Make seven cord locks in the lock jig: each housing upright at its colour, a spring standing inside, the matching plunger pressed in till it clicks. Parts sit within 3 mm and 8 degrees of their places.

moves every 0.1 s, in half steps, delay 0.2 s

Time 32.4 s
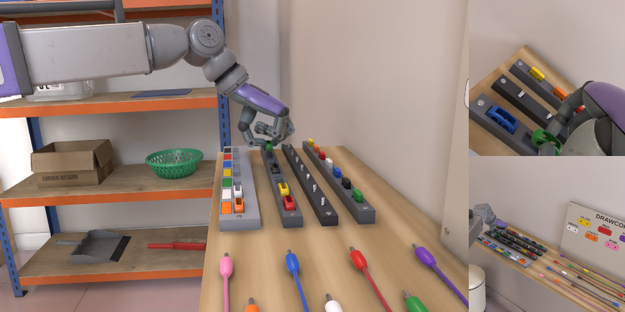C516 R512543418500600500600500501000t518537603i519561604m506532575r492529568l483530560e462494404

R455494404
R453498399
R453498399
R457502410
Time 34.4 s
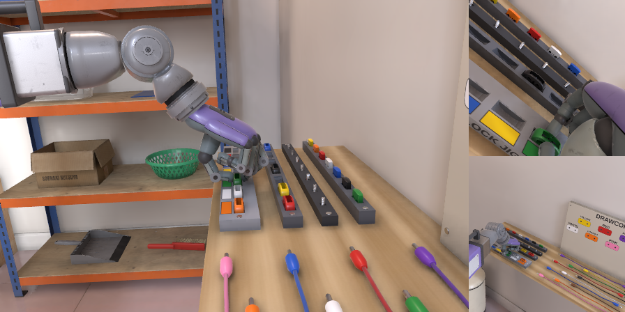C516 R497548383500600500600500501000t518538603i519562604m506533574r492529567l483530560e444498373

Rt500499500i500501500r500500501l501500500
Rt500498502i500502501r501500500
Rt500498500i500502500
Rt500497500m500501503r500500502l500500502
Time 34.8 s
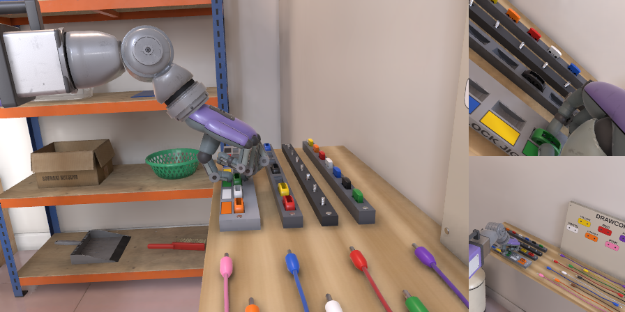C516 R497548383500600500600500501000t518537603i519563604m506533574r492529567l482530559e444498373

Rt500497499i499500500m500502508r499500504l500501506
Rt500497500m500502510r499500505l500501505
R498492499m500501506r500500505l501500506
R498482499m500501505r500501503l500500505
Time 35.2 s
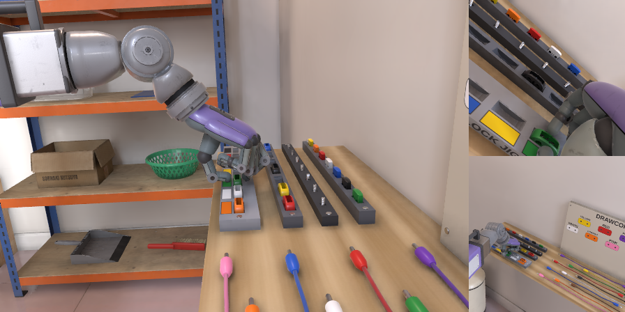C516 R497548383500600500600500501001t518533603i518564604m506534579r492529570l482531563e444498373

R502476496m500501503r500501503
R506476492r499501502
R520478483m500501502r499501502l500501502
R537482472r500501502
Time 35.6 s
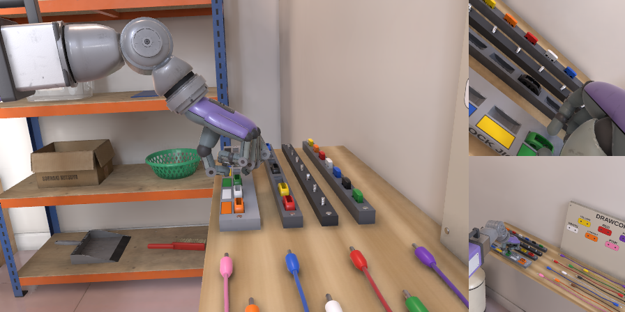C516 R497545383500600500600500501003t518532604i518564604m507535585r492530575l482531568e444496373

R549488462l500501502
R557494455
R553500458l500501502
R545508465
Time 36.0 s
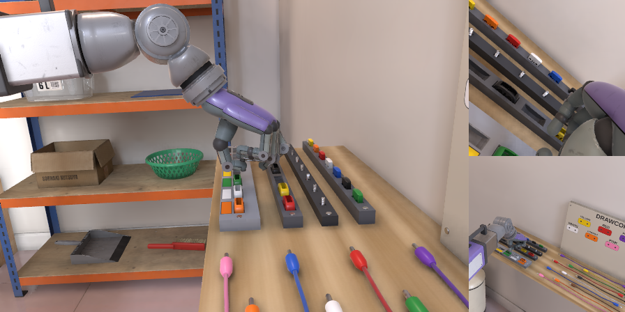C516 R503542379500600500600500501003t518532604i518564604m507536586r492531578l482531569e451493369

R528516476
R514522487
R503522495
R499520497
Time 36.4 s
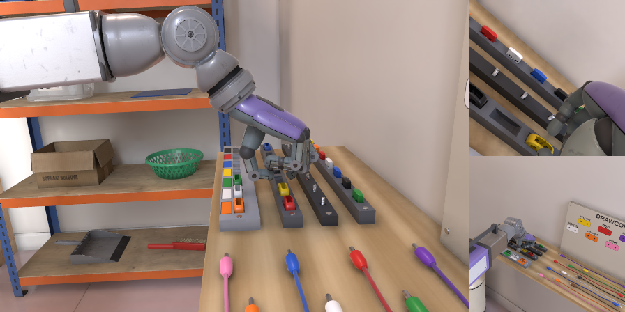C516 R513544372500600500600500501003t518532604i518564604m507536586r492531578l481532571e460494364

R499514497
hold
hold
R498498499
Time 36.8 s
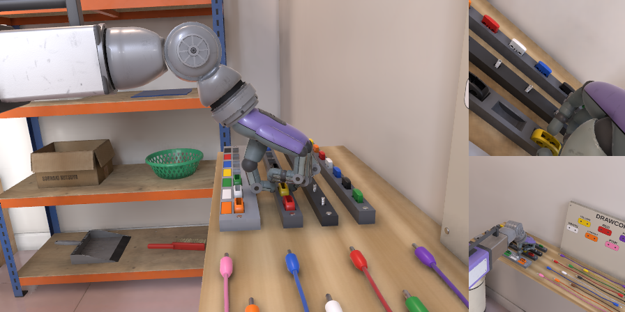C516 R513548371500600500600500501003t518532604i518564604m507536586r492531578l481532571e460498364

hold
Rt500502500i500498500
Rt500505501i501496500
hold
Rt500503500i500501500
hold
Rt500501500
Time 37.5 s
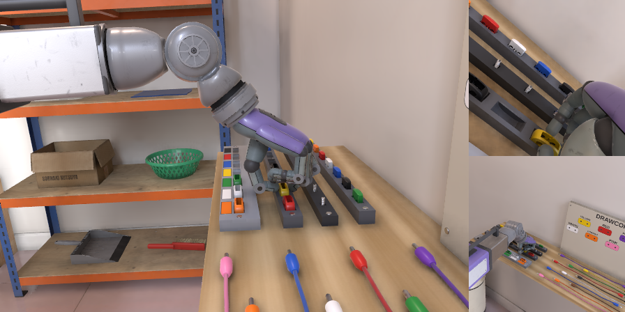C516 R513548371500600500600500501000t518536604i519563605m507536586r492531578l481532571e461498364

Rt500501500
hold
Rt500502500
hold
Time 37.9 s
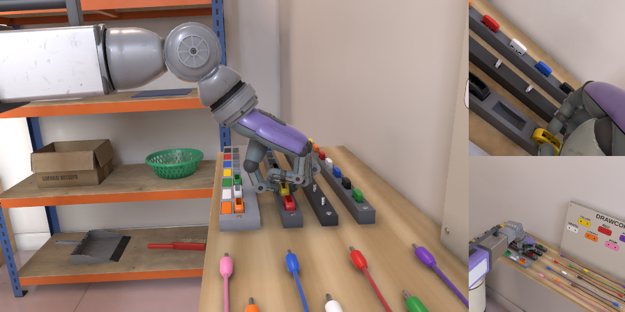C516 R513548371500600500600500501000t517538604i518564605m507536587r492531578l481532571e460498364

hold
Rt500498500i500498500l501500500
Rt500500498i500496498m500499497r500499497l501500497
Rm500498496r500499496l502499496
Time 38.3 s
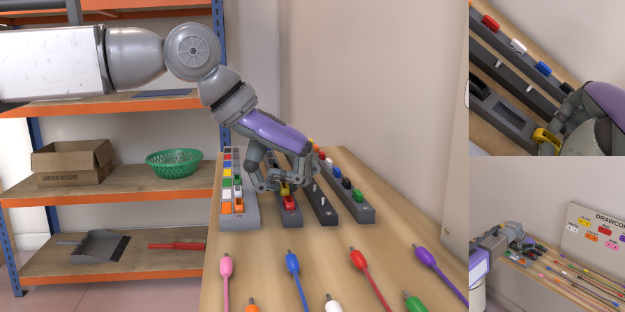C516 R513548371500600500600500501000t517538604i518564605m507536587r492531578l482532571e460498364

Rt501502499i501496498m500498496r500499496
Rm500498496r500499496l501499496
Rm500498496r500499496l501499496
Rm500499496r500499496
R498496499m500499496r500499496l501500497
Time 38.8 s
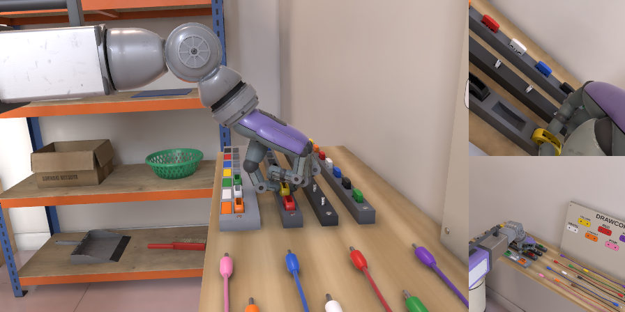C516 R513548371500600500600500501000t518538603i518563604m507534583r492530575l483531567e461498364

R498488499m500499496r500499496
R497478501l501501498
R494466503t500502499m500500497r500500497
R486464513t500503499
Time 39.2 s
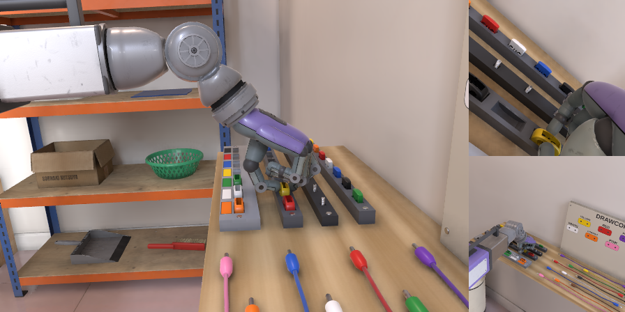C516 R513548371500600500600500501000t518538603i519563604m507533578r492529571l483530562e461498364

R471472539i500498500r500500498
R455482565r499500498
R441492582
R439496583
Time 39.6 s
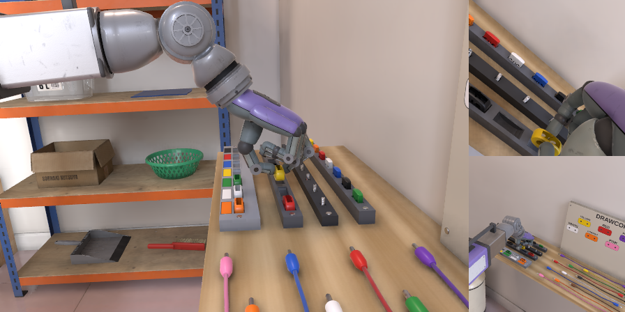C516 R511542375500600500600500501000t518538603i519562604m507533575r492529568l483531560e458493367

R446502573t500503498i500497499r500501498
R460510556
R477518531
R489522512
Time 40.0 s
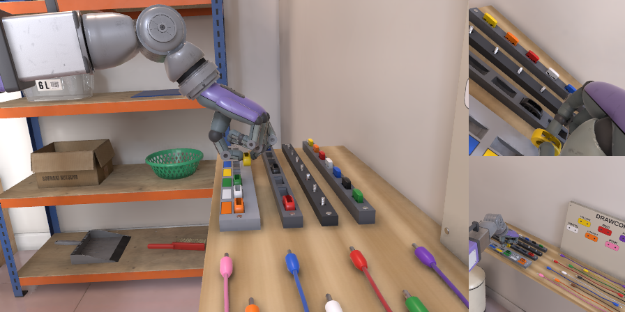C516 R500541391500600500600500501000t518538603i518562604m507533574r492529568l483531560e448492379

R496522503
R499518502
R498514499
R498510499
